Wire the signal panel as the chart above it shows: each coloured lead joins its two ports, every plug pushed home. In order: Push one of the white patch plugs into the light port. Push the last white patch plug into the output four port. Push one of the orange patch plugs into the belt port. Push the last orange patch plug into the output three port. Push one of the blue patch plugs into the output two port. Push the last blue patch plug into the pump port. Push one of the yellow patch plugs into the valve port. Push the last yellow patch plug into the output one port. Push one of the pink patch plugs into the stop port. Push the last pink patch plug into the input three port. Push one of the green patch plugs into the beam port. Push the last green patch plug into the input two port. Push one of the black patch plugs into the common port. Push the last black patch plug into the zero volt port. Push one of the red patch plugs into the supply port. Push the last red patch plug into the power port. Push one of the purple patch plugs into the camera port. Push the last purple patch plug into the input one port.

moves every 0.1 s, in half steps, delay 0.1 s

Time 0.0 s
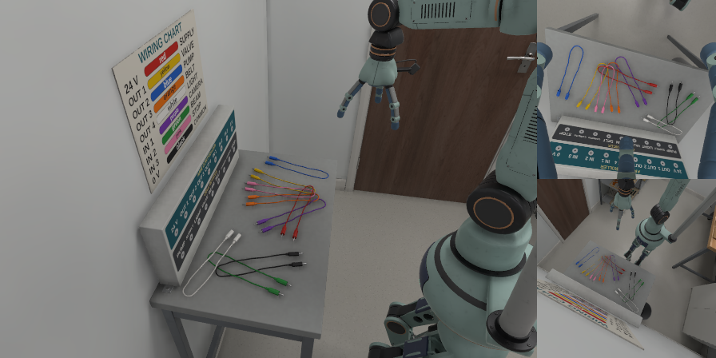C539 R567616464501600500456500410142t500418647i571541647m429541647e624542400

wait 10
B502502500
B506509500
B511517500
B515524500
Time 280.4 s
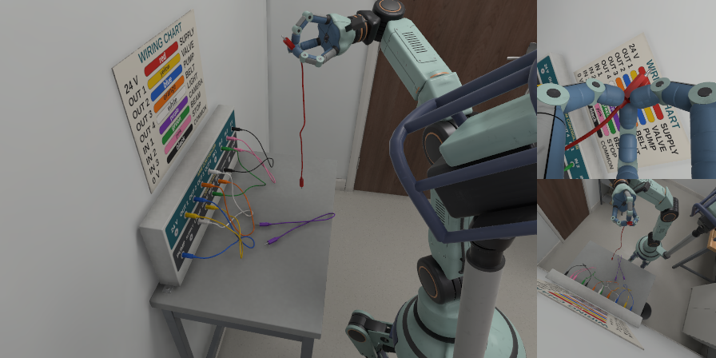C539 R512567446410509457458451576007t500489633i511506629m492506634e591596398

hold
hold
hold
hold
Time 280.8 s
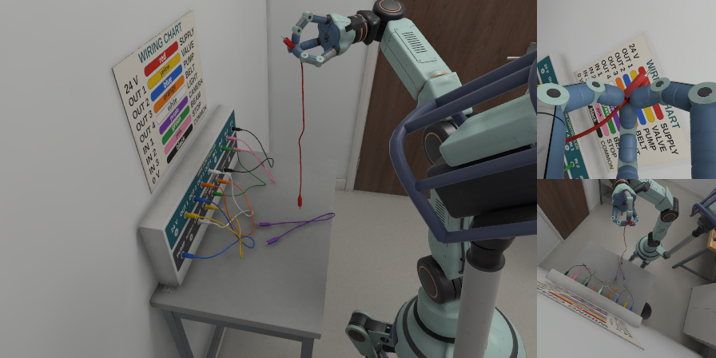C539 R512567446410509457458451576007t500489633i511506629m492506634e591596398

hold
hold
hold
hold
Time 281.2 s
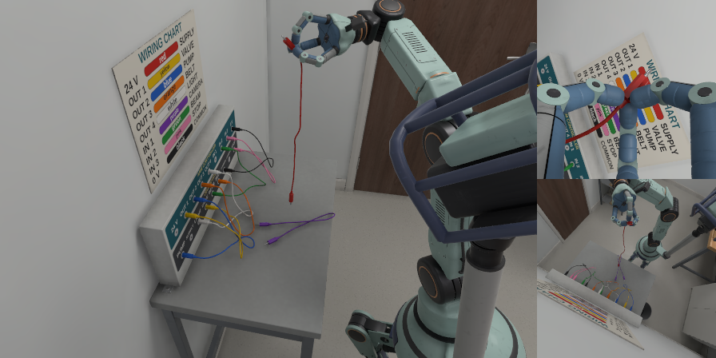C539 R512567446410509457458451576007t500489633i511506629m492506634e591596398

hold
hold
hold
hold
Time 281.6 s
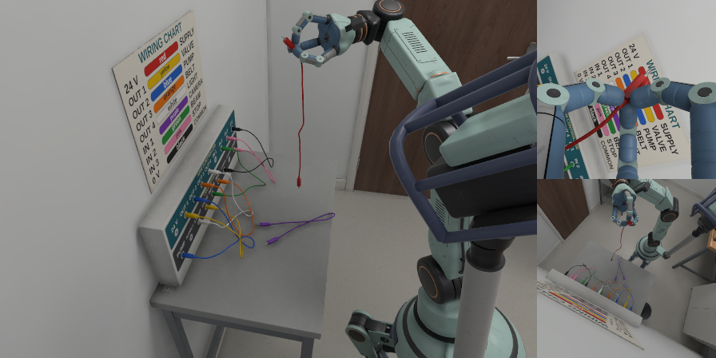C539 R512567446410509457458451576007t500489633i511506629m492506634e591596398

hold
hold
hold
hold
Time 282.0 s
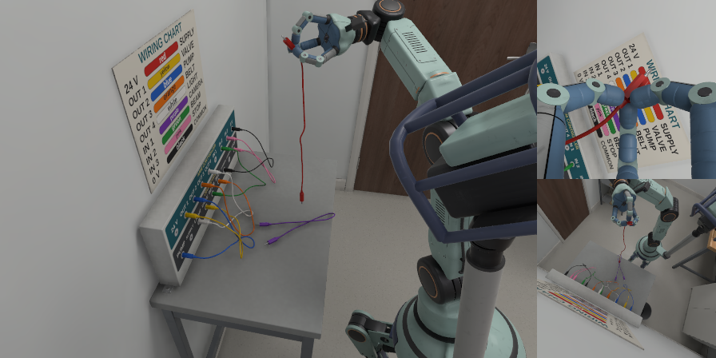C539 R512567446410509457458451576007t500489633i511506629m492506634e591596398

hold
hold
hold
hold
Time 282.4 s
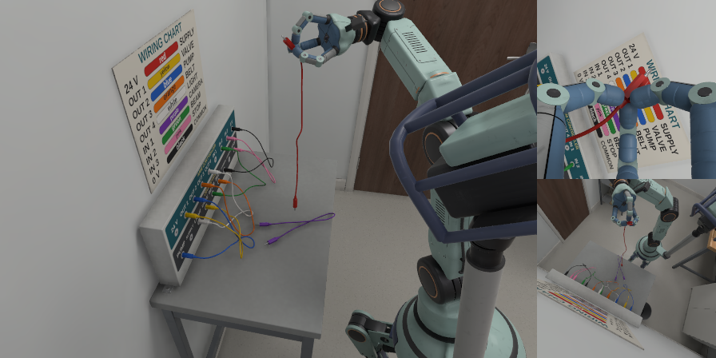C539 R512567446410509457458451576007t500489633i511506629m492506634e591596398

hold
hold
hold
hold
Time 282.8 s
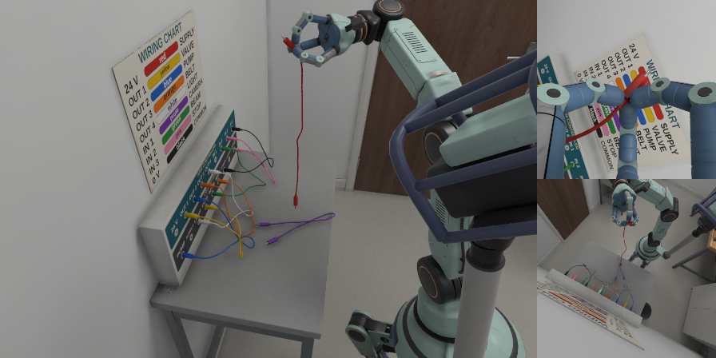C539 R512567446410509457458451576007t500489633i511506629m492506634e591596398

hold
hold
hold
hold
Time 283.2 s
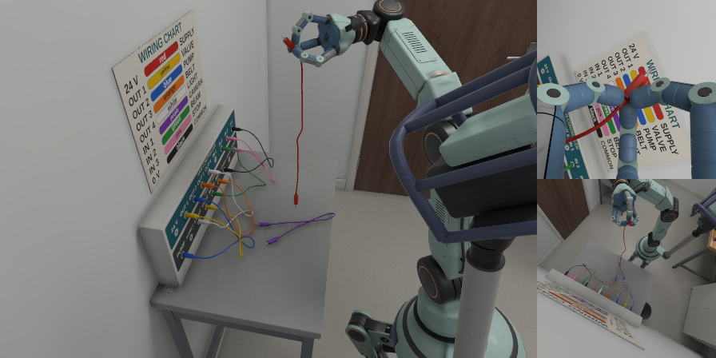C539 R512567446410509457458451576007t500489633i511506629m492506634e591596398

hold
hold
hold
hold
